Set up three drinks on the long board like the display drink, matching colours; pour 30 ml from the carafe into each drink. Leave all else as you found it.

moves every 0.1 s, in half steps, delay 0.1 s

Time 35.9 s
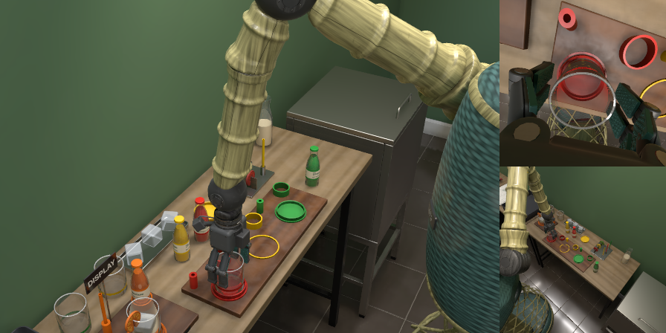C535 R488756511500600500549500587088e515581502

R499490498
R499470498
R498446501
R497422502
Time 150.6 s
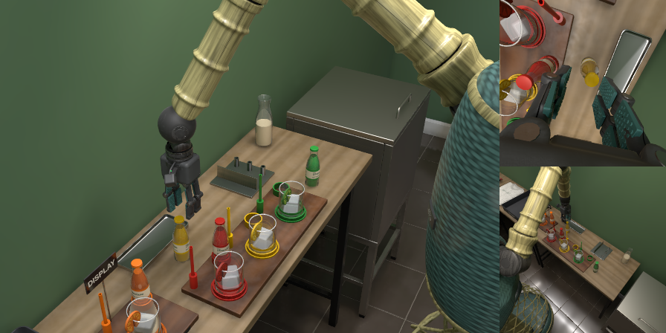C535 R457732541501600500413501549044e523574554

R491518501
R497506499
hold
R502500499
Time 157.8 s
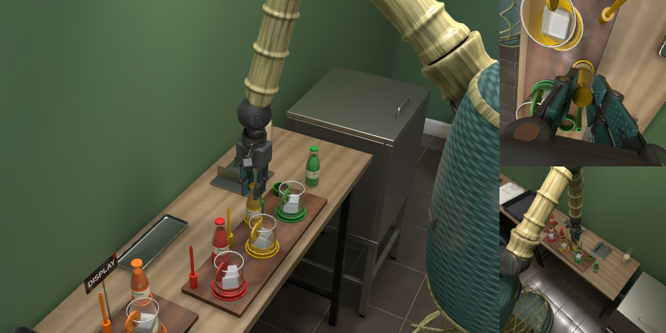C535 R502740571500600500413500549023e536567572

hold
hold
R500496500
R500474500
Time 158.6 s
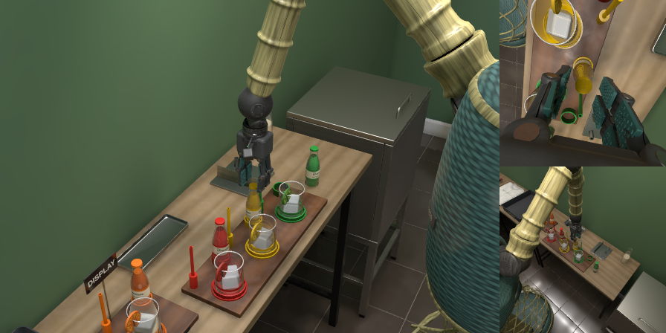C535 R504730573500600500415500552044e548558575

R558488567500532500500
R562502574500536500500
R563502576500536500500
R566500576501536497500
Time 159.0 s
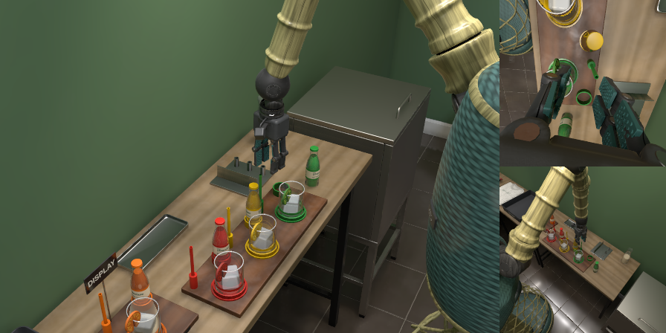C535 R516727587499600500430500571044e558555583

R568500575501536497500
R566502576502536499500
R563502576502536499500
R563500576502536499500
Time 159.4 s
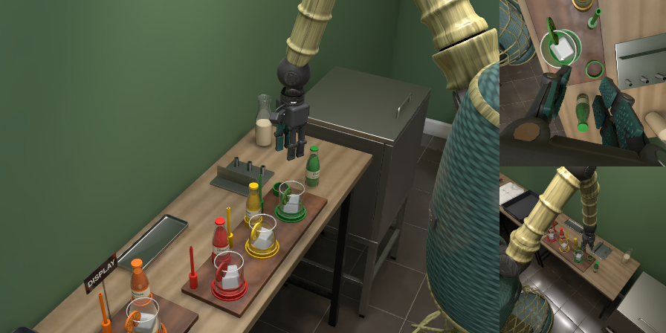C535 R531727604500600499451500587044e568555592

R565502574502536499500
R559508566502534499500
R551518557502532499500
R531530539502520499500
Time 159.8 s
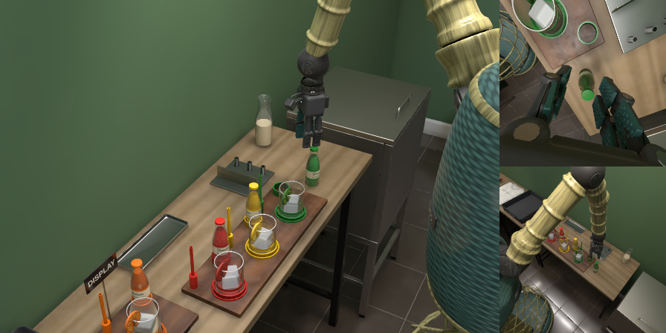C535 R544728619500600500476500597044e576557600

R513538520
R504526507
hold
hold
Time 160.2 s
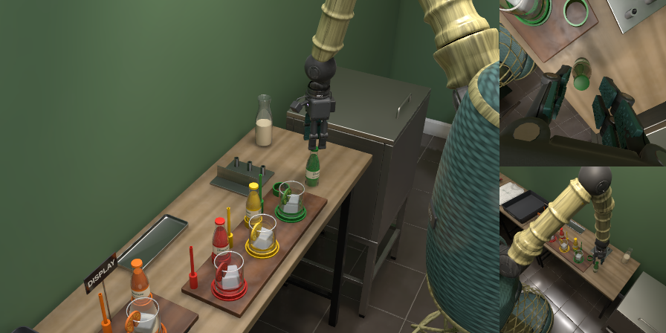C535 R547735624500600500482500598044e574561604

hold
hold
hold
R497500499
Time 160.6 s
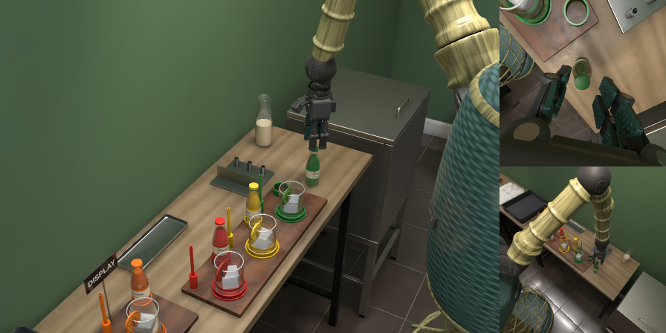C535 R547734624500600500482500598044e574561603

hold
hold
hold
hold
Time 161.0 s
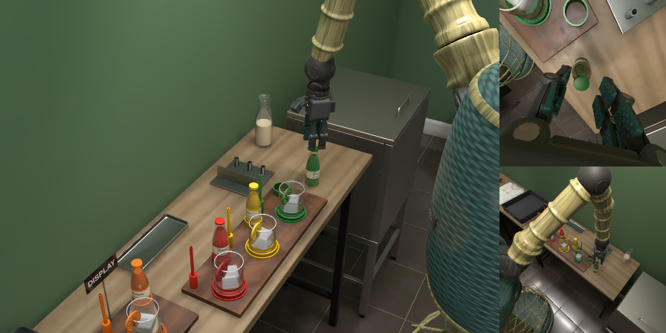C535 R547734624500600500482500598044e574561603

R501516497
R502532496
R501540497
R500536500
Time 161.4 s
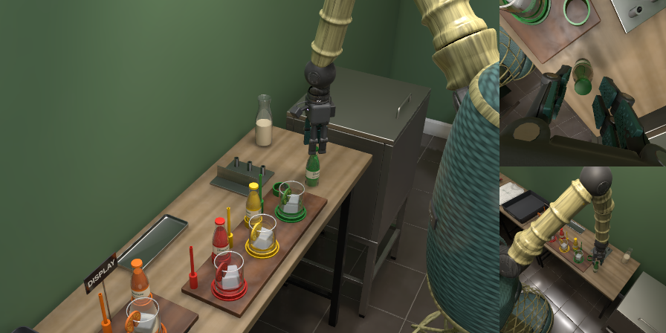C535 R547740623500600500482500598044e570566606

R500522500
R499510498
hold
hold
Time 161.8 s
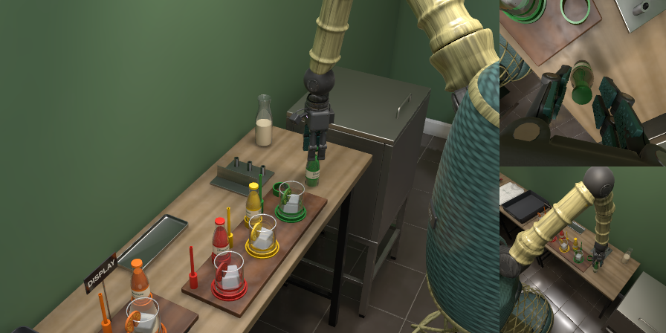C535 R547744623500600500482500598044e567569607

R502498499500500500470
R502500499
hold
hold
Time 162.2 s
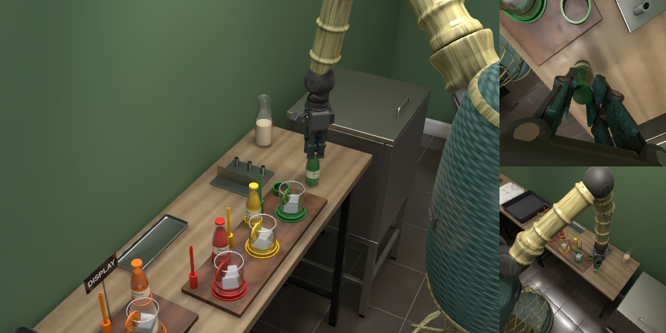C535 R547744623500600500482500598022e567569607

R500500500
hold
hold
R499480498
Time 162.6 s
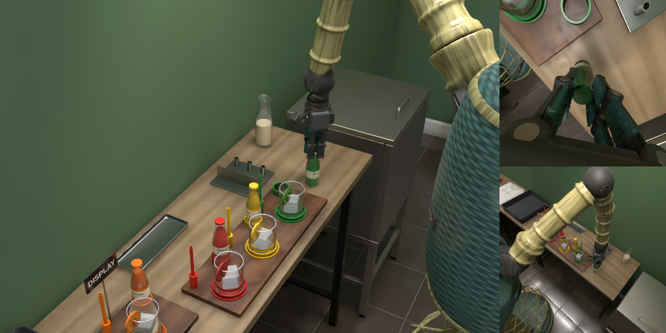C535 R547744623500600500482500598022e568569607

R491460494
R472450480
R450450466
R432460457
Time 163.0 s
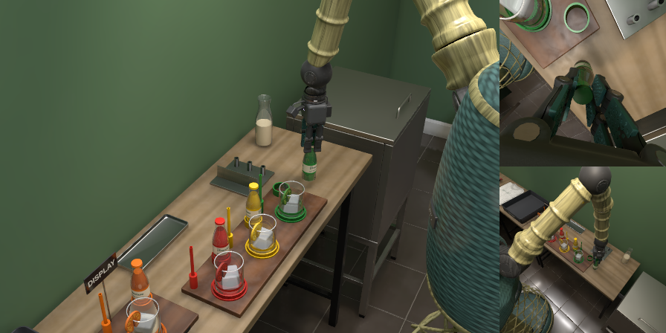C535 R541734620500600500482500598022e569562600

R421472452
R423482453
R432488457
R452502468499500503500
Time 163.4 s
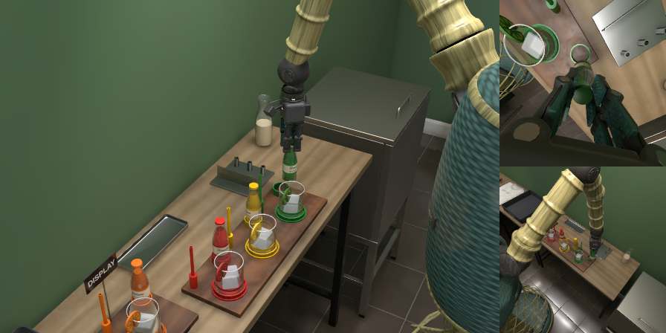C535 R525730610501600500482500598022e560559590

R473516482
R491516494
R497506499
hold
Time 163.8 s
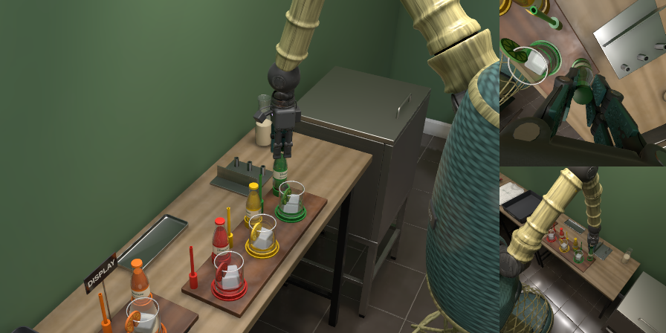C535 R521733608500600500482500598022e556562590

hold
hold
R502498499
R503498501
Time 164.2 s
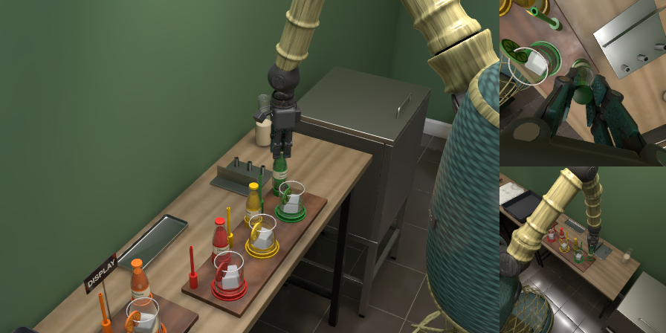C535 R521733608500600500482500598022e556562590

R504498499
hold
hold
hold
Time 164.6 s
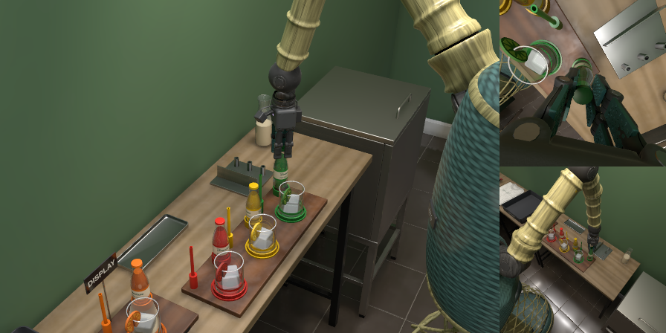C535 R522733608500600500482500598022e556561590

hold
R502500499
R504502499
R507504500
R506506498
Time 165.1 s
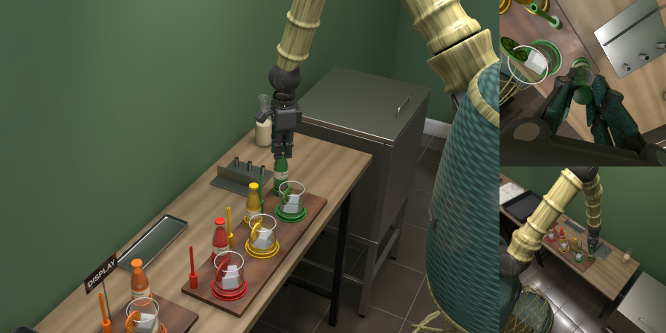C535 R522734608500600500482500598022e556562590

R503508498
R499508498
R499506498
hold
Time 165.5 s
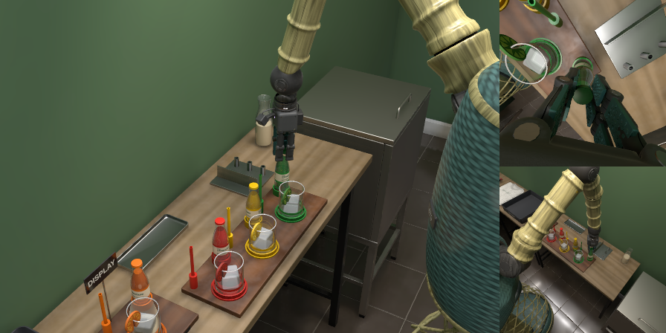C535 R523736608500600500482500598022e555563591

hold
R502500499
R502512499
R499522498
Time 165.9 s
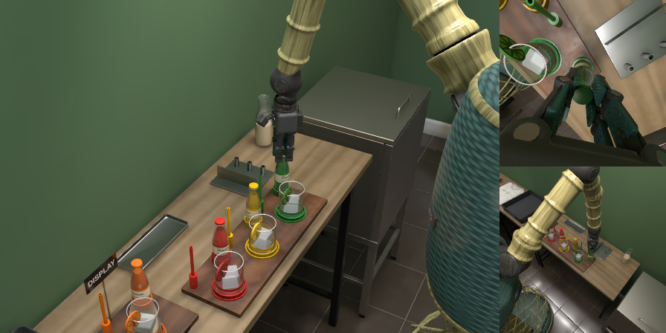C535 R523737608500600500482500598022e554565591

R499516498
R502506499500500500518
hold
hold
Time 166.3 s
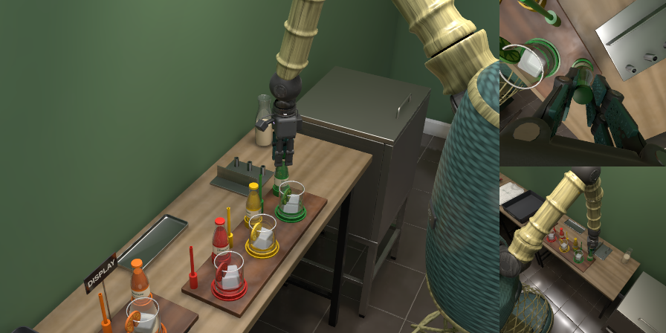C535 R523740608500600500482500598038e552566592

hold
R499496498
R499476498
R501454502500500500540
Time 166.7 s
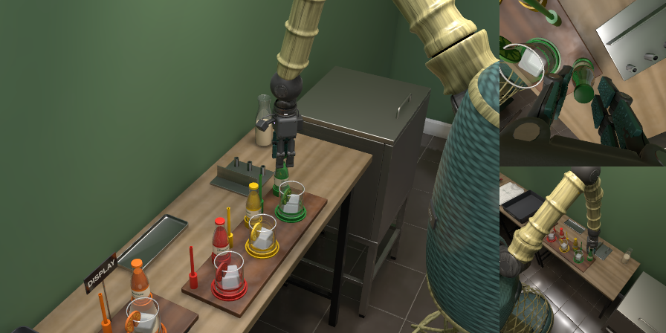C535 R523739608500600500482500598040e554565591

R502436511501502502540
R501436523502506506540
R499460534505514514532
R499490544506522520500
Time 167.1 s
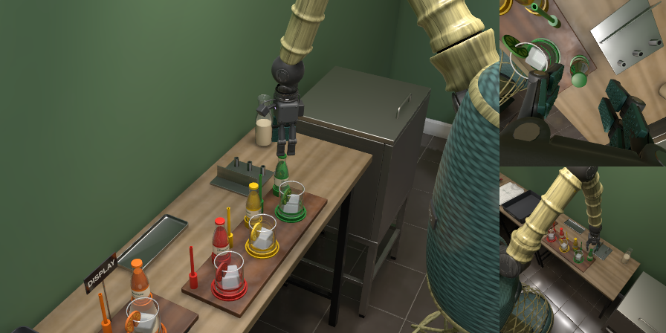C535 R523726611496600501485498599081e565556591

R499510552506526523500
R498516557507524524500
R502518559508524523500
R502518559510526525500
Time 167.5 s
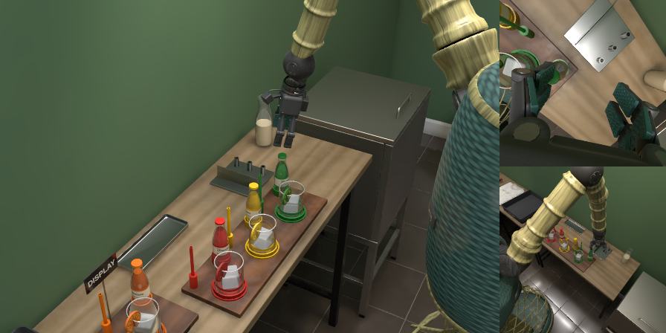C535 R522728623480598508504493600084e570560599

R499518559508526526500
R499518559507524524500
R503518561508524523500
R502518559508524523500
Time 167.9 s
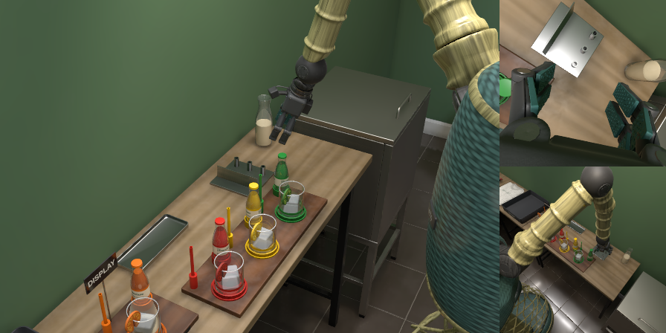C535 R522732636465592518524490596084e576566609

R499518559510526525500
R499518559510526525500
R500518558507524524500
R500518558507524524500
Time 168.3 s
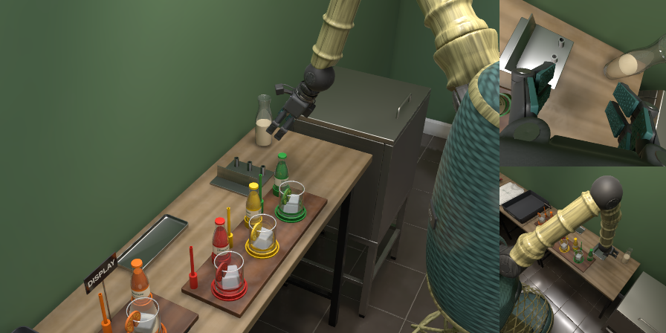C535 R522737649454583531544491589084e582575620

R500518558510524525500
R501522555510526525500
R501526548507526524500
R502532542508524523500e532570551
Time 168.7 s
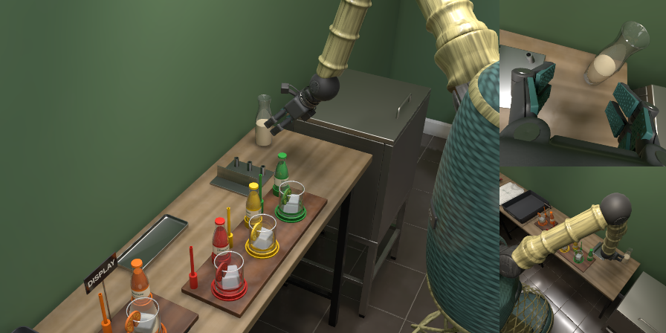C535 R522741662447572545561496579084e588587630

R501548538507516517500e526578550
R501562533504510509500e516582545
R501560519e508570533
R500548507501502502500e507556524
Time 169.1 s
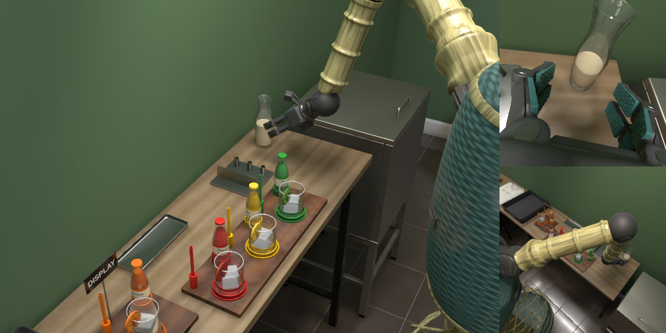C535 R522753670446565553570500571084e592603640

R500524500501500502500e505532514
R501504494e501510504
hold
hold
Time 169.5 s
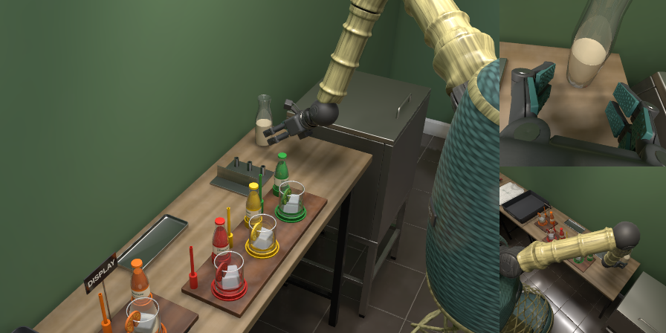C535 R522758671445564554570500571084e592606641

hold
hold
R500496493
R497496492
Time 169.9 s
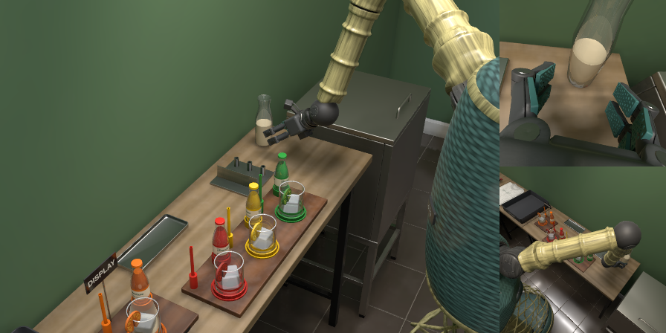C535 R522758671445564554570500571084e591605640

R496498493
R498500497
hold
hold
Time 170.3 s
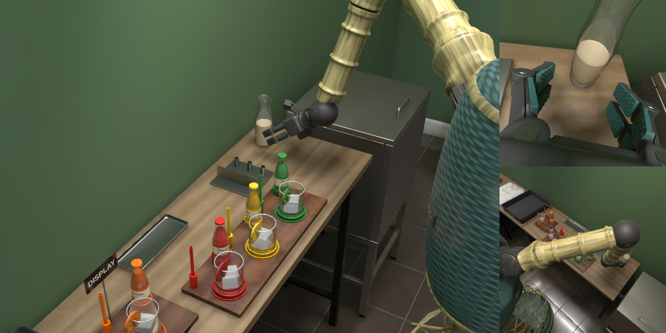C535 R522757669445564554570500571084e591605641

R488504515
R475506531
R463510542
R458510545
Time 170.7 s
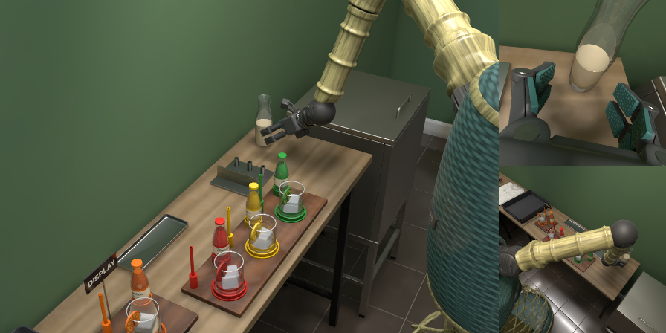C535 R518757673445564554570500571084e590608641

R462504540
R469498529
R480496513
R491494501
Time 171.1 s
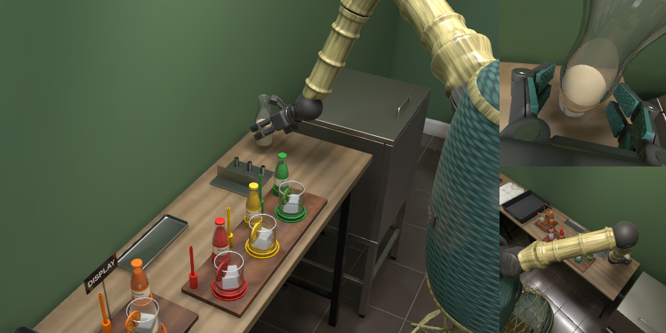C535 R510760683445564553570500571084e587610641

hold
hold
hold
R498496494500500500463
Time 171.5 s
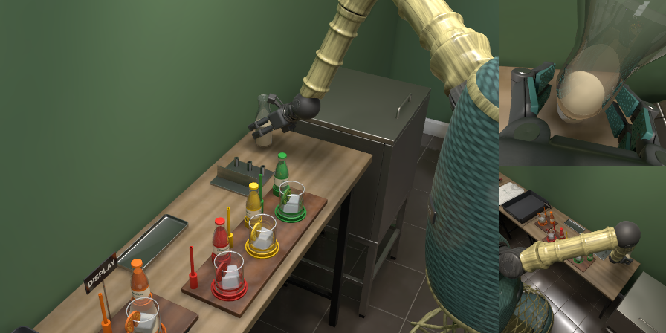C535 R510759683445564553570500571084e586609640

hold
hold
hold
hold
